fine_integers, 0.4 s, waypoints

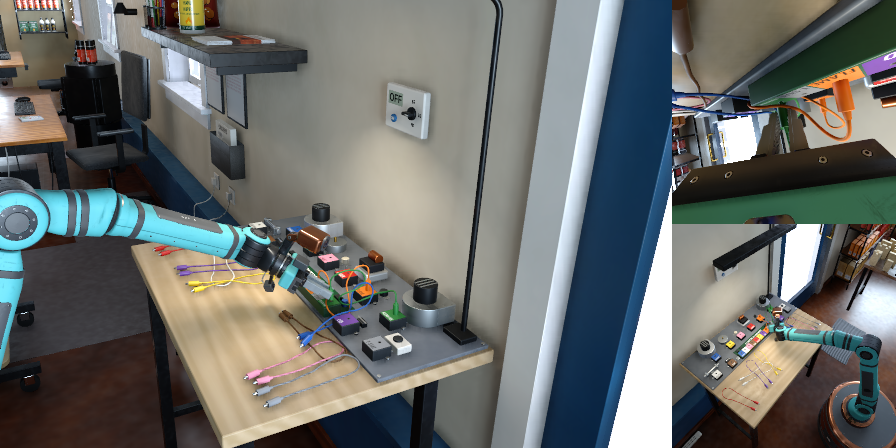R 875 -303 65, 49 -73 -48, 83 56 0, 12. Camera -128 -1201 802, 70 61 -38, 66 -75 2
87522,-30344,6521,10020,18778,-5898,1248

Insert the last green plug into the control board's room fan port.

87574,-30359,5265,10050,18848,-5860,7
